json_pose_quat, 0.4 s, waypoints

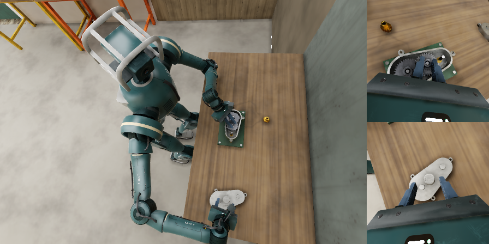R 440 -447 79, 10 53 -84, 98 -18 0, 57. L 438 -48 80, 59 -38 -71, -54 -84 -1, 19. Base. Camera 398 -421 1031, -22 34 -91, 97 18 -17
{"right": {"position": [0.440, -0.447, 0.079], "rotation": [0.179, -0.735, -0.617, -0.216], "gripper": 0.057}, "left": {"position": [0.438, -0.048, 0.080], "rotation": [0.103, 0.887, -0.265, 0.365], "gripper": 0.019}, "base": [0.000, 0.000, 0.000]}

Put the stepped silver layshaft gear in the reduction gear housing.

{"left": {"position": [0.441, -0.047, 0.094], "rotation": [0.102, 0.887, -0.263, 0.365], "gripper": 0.033}}
